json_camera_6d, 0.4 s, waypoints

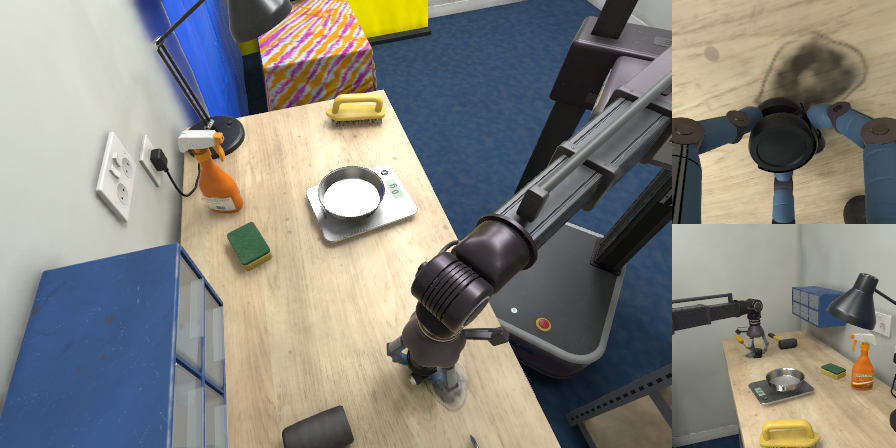R 150 229 643, 6 61 79, -55 68 -48, 44, tips 0 -28 145, 26 15 145, -27 15 146. Camera 693, -8 -59 -80
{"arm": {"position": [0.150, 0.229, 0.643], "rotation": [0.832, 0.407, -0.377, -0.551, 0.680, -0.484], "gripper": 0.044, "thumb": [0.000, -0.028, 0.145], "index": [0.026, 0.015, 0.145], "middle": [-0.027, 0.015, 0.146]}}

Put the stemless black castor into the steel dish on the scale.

{"arm": {"position": [0.149, 0.225, 0.639], "rotation": [0.832, 0.407, -0.377, -0.551, 0.680, -0.484], "gripper": 0.029, "thumb": [0.000, -0.018, 0.141], "index": [0.009, 0.006, 0.138], "middle": [-0.009, 0.005, 0.138]}}
